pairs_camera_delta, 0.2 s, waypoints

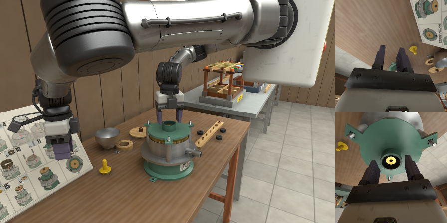R 5 28 825, -1 94 34, 97 -8 24, 62. L -290 112 620, -1 94 34, -24 -33 91, 30. Base. Camera 505, 1 -94 -34

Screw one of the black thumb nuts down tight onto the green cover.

R: position x=+12 y=-19 z=+5 rotation rx=+0.0 ry=+0.8 rz=+0.3 grip=-12 | L: position x=+0 y=+0 z=+0 rotation rx=-0.1 ry=+0.4 rz=+0.1 | base forward=+0 left=+0 turn_left=+0.0
